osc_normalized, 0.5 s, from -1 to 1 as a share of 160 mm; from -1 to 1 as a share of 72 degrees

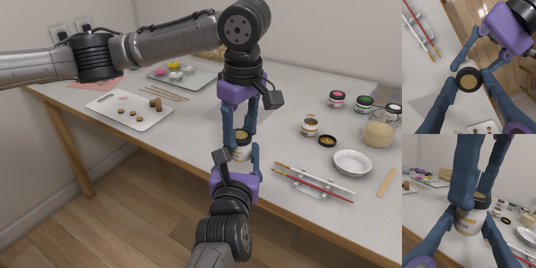R 583 298 112, 38 93 0, 93 -38 0, 38. L 579 296 159, 0 0 -100, -82 -57 0, 43. Camera 453 -128 490, 9 79 -60, 99 -15 -5

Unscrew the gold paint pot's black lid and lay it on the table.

[0.000, 0.000, 0.000, 0.000, 0.000, 0.000, 0.43, -0.048, 0.349, 0.061, 0.000, 0.000, 0.000, 0.32]
